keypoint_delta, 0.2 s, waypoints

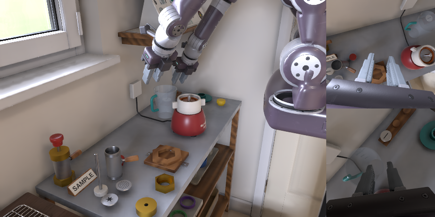R 61 402 1197, -32 85 41, 89 12 44, 29. L -43 282 865, -31 84 44, 83 0 56, 30. Base. Camera 575, -1 41 91, 100 2 0

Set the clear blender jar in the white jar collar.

R488509512 L500500500 B500500500
